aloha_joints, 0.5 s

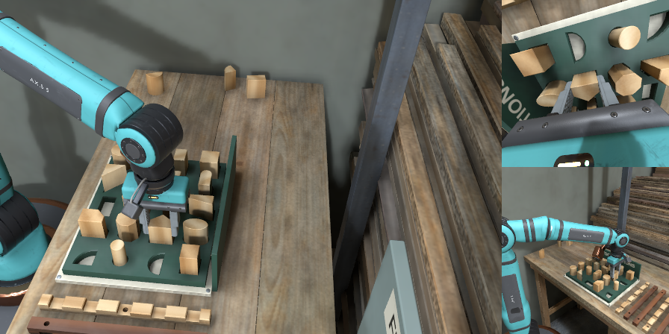R joints 26 -6 111 0 75 -113, 533 -229 59, 0 0 -100, -100 5 0, 43. Camera 695 -863 791, 0 75 -67, 100 3 4
[0.453, -0.107, 1.945, 0.004, 1.302, -1.978, 0.39]

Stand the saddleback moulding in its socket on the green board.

[0.453, -0.107, 1.937, 0.004, 1.312, -1.978, 0.53]
